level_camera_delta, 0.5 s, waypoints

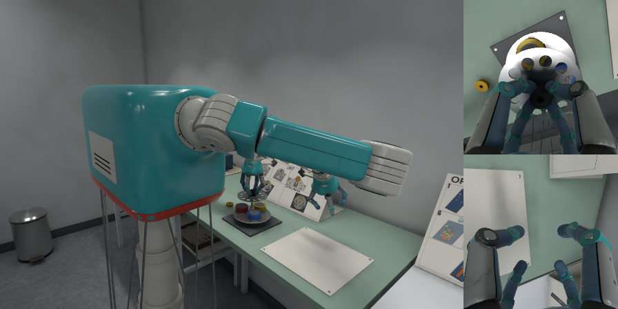R 326 395 844, 33 90 27, 94 -29 -18, 59, tips 0 -36 123, 37 0 123, 0 36 123, -36 0 123. L 80 410 989, 1 100 -1, 87 -1 -50, 21, tips 0 17 123, 17 0 122, 0 -17 123, -17 0 122. Base. Camera 532, 0 26 97, 100 0 0

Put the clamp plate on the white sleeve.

R500500500500500500501t500500500i500500500m500500500r500500500 L501512500500500500485t500487494i481500490m500519490r519500490 B500500500
